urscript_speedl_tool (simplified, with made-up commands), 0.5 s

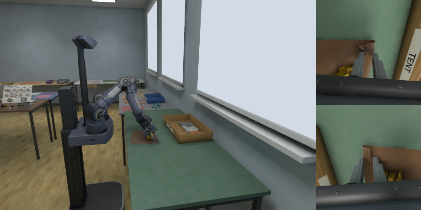R -19 663 1450, 52 85 10, -83 53 -17, 17. L -52 660 1673, 60 79 13, 78 -61 15, 16. Base. Camera 688, 0 25 97, 100 0 0

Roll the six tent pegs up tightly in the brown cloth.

right: speedl(in_tool([-0.001, 0.008, 0.001, 0.00, 0.00, 0.00]), a=5)
right: rq_move(234)
left: speedl(in_tool([0.001, -0.008, 0.002, -0.01, 0.00, 0.00]), a=5)
left: rq_move(233)
set_base([0.000, 0.000, 0.000])
